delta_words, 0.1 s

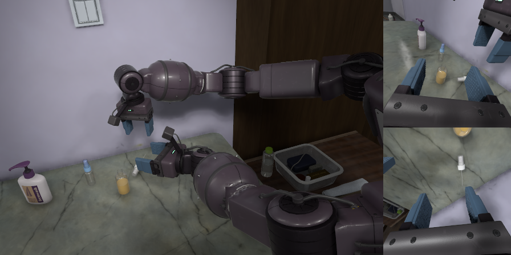R -190 470 786, 3 100 5, -97 2 23, 60. L -148 488 664, -91 9 40, 40 0 92, 70. Camera 664, -3 51 86, 100 5 0

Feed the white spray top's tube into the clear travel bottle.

R down 20 tipaway 0 L down 20 tipaway 0
